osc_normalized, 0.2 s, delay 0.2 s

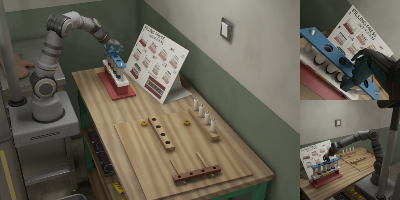R 462 281 180, 0 3 -100, 100 -1 0, 33, tips 12 7 92, 13 71 93, 5 36 61. Base. Camera -38 -1507 1085, 31 78 -54, 93 -37 0

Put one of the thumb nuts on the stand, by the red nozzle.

[0.005, -0.238, 0.039, -0.001, 0.000, 0.210, 0.16, 0.000, 0.000, 0.000, 0.000, 0.000, 0.000, 0.000, 0.000, 0.000, 0.000, 0.000, 0.000]
